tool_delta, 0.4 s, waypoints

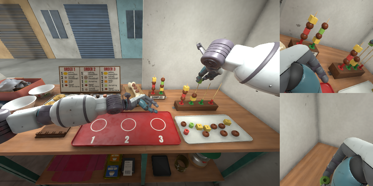R 392 259 539, -9 87 49, 98 -1 19, 6, tips 21 38 153, 24 74 155, 9 56 79. L 96 402 429, 87 44 -22, -23 -3 -97, 16, tips 21 -32 153, 23 -83 155, 8 -54 92. Base. Head 10 34. Camera 508, 0 56 83, 100 0 0

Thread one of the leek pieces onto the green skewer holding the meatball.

R484500528500501500494t504520494i504480493m500500500 L501500500500500500501t500500500i500501500m500500500 B500500500
